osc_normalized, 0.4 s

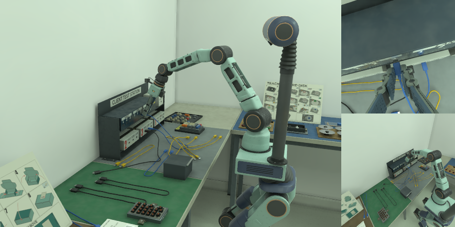R 673 -147 1002, 41 2 -91, 1 -100 -1, 15. Base. Camera -80 1624 1536, 31 -91 -27, -95 -33 2

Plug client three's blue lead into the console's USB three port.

[0.051, -0.003, 0.003, 0.000, 0.000, 0.000, 1.00, 0.000, 0.000, 0.000]
